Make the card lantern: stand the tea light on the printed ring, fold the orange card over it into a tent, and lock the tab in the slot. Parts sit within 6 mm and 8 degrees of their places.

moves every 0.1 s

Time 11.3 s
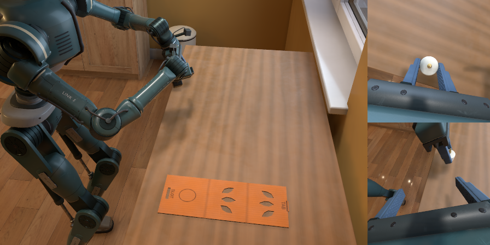C537 R486692572493564576596484522110e438673480 L499701604549587500498500400036e428670663

B508491479
B513486467
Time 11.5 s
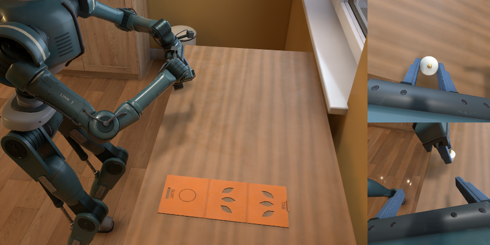C537 R488692566496564576597484519110e437673476 L502701597549587498495500400036e432670660

B517482457
B521478447
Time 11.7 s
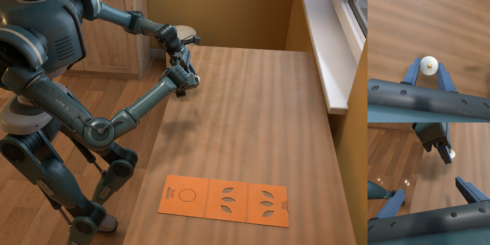C537 R492692553501564577598484512110e435673468 L508701584549587494488500401036e441670652

B524474439
B526471432
